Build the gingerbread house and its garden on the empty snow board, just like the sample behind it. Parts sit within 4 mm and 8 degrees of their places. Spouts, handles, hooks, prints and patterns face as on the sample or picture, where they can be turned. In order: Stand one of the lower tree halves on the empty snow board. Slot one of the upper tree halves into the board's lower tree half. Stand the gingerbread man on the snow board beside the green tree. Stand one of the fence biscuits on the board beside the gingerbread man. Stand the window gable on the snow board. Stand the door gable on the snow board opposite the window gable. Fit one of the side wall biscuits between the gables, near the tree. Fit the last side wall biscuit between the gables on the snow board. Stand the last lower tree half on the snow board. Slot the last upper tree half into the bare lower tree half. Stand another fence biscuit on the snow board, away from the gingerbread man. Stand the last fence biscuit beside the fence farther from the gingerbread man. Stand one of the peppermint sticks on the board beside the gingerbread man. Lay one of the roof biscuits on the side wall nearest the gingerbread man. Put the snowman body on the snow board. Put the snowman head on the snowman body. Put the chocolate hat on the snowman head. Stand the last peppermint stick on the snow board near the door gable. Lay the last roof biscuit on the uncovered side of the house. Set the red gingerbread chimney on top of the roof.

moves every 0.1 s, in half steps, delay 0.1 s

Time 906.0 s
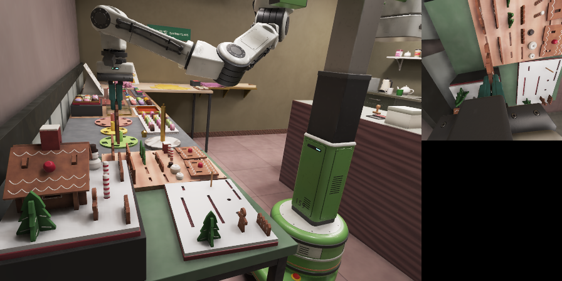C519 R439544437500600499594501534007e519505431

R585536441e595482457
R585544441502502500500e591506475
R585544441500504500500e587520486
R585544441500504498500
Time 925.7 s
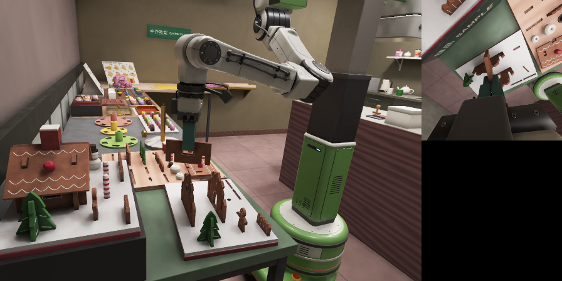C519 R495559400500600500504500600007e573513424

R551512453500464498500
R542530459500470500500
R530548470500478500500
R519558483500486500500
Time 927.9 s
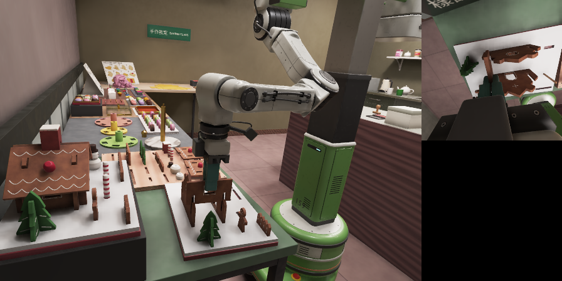C519 R508579388500600500472501596007e580519429

R500510498
R500512500
R500510502
R500510502
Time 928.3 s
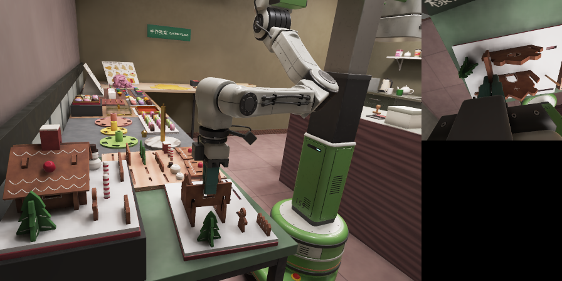C519 R508581388500600500472501596007e580519429

R500510500
R500510500
R500510500
R500510500
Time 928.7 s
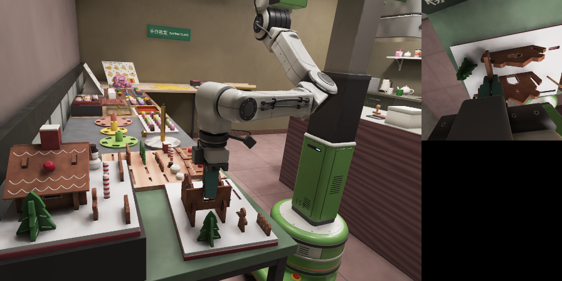C519 R508584388500600500472501596007e580520430

R500510500
R500510500
R500510500
R500510500
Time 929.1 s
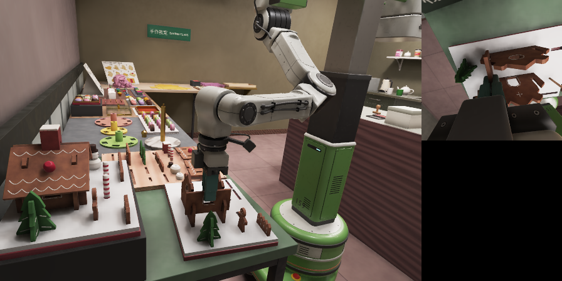C519 R508586388500600500472501596007e579521431

R500510500
R500512502
R500512500
R500510500
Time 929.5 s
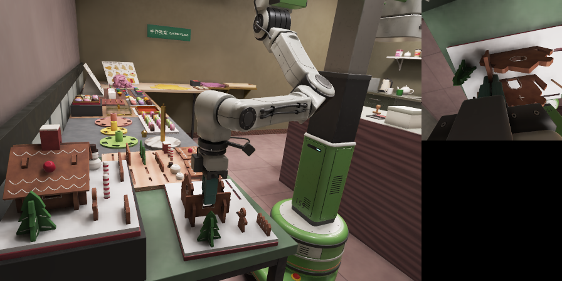C519 R508589388500600500472500596007e578523431

R500508500
R500510500
R500510500
R500510502
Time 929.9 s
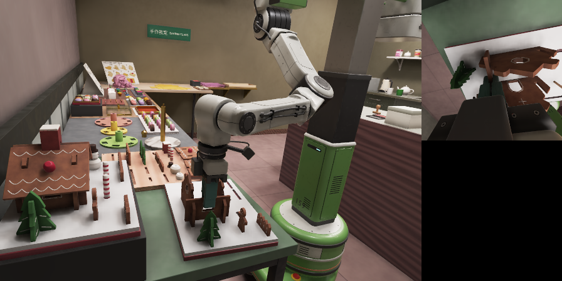C519 R508591388500600500472501596007e578523432

R500506502
R500504500
hold
R500500500
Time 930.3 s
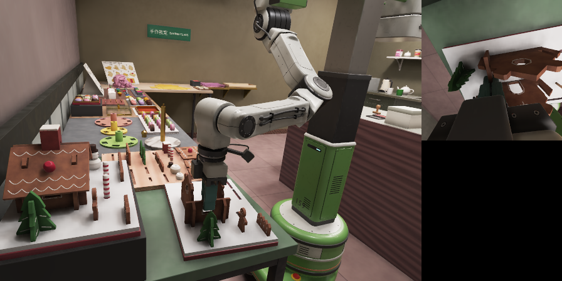C519 R508592388500600500472501596007e578524432

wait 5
R500500500500500500514
hold
hold
hold
R500498502
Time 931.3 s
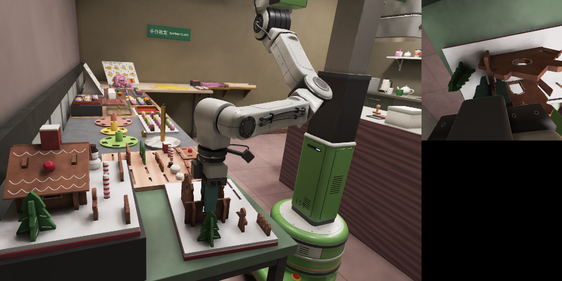C519 R508593388500600500472500596021e578524432

R500480502
R500456500
R497426503500502500500
R491404512500506500500
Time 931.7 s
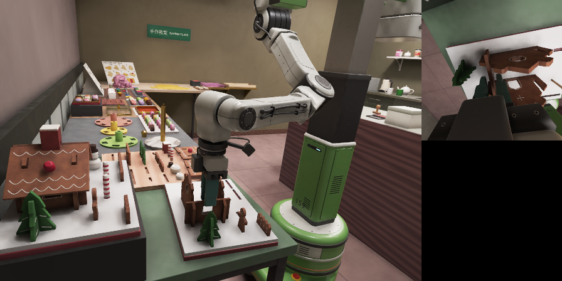C519 R508584388500600500473501596021e579521430

R473408533500514500500
R454430558500526500500e485474481
R438464576502534500500
R434490585502538500500
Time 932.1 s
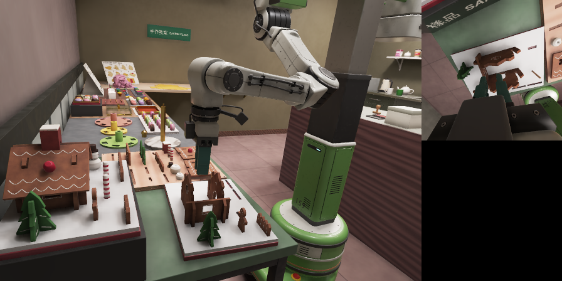C519 R499569398500600499489501599021e577516427

R430508588502540500500
R430512588500540500500
R430512588500540500500e446504496
R430514588500540500500
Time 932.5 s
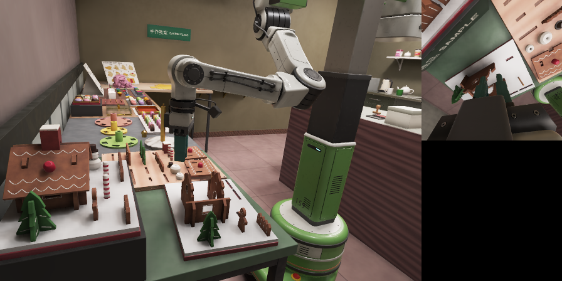C519 R487571415500600500514500599021e570518427

R430512586500540500500
R430514586500540500500
R430512586500540500500
R432512588502540500500
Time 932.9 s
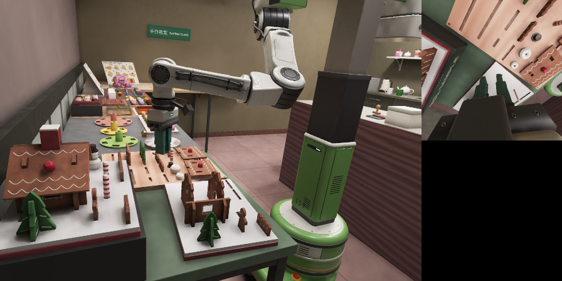C519 R470574435501600499546500589021e552519427

R432514588502540501500e423498512
R432514588500540502500e420494517
R430512586500540502500e417494522
R430512586500540500500
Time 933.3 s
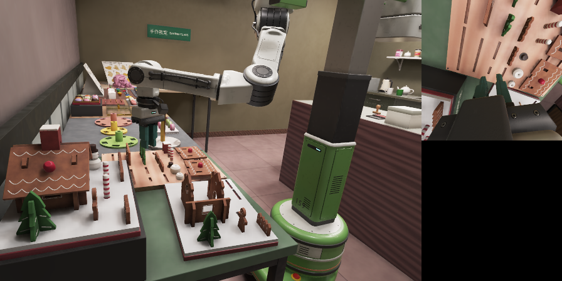C519 R457577451500600500567500574021e539519430

R430512586500540500500
R430512588500540502500
R432514588500538502500
R434516585500538502500
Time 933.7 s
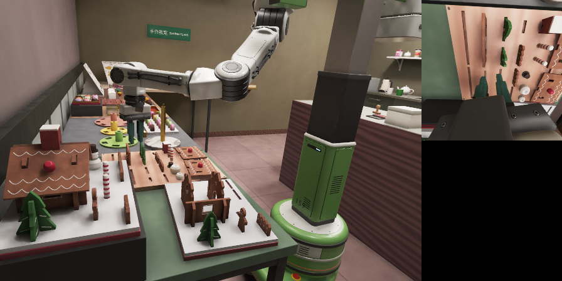C519 R442580469500600500585500552021e521518437

R448526566500530500500
R470540538500518500500e465504533
R489536515e487506515
R497518505500502502500
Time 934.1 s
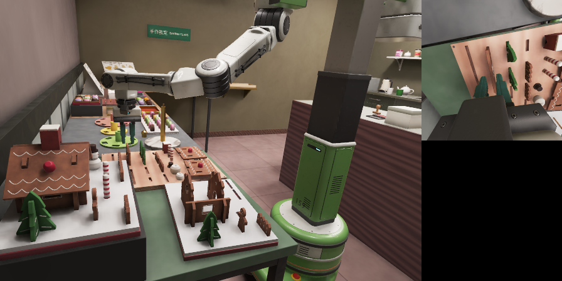C519 R433587481501600500594499535021e507518447

hold
hold
R502514500
R502532500
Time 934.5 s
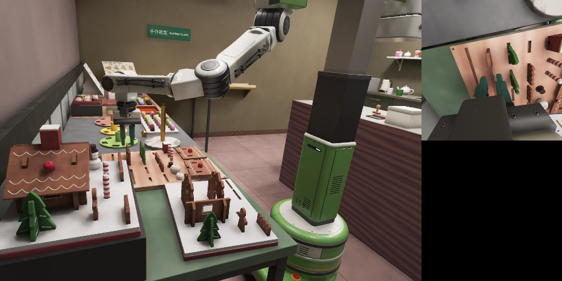C519 R433588481500600500594500535021e507518447

R502540500
R502538500
R500522500
R500508500
